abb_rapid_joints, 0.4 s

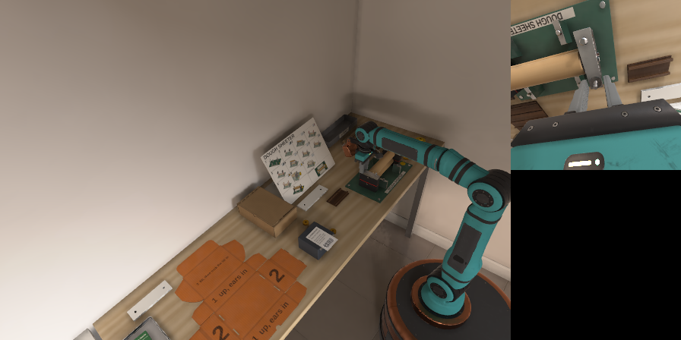R joints 32 -5 103 0 82 -12, 519 -284 120, -1 0 -100, 34 94 0, 28. Base. Camera 349 1047 1269, 39 -66 -64, -90 -41 -13
MoveAbsJ [31.7,-5.5,103.4,-0.1,82.2,-12.1], vmax, fine, tool0;
g_MoveTo 28.0;
Set_base [0.0,0.0,0.0];

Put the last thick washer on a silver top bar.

MoveAbsJ [33.5,-5.1,99.4,-0.1,85.8,-13.9], vmax, fine, tool0;
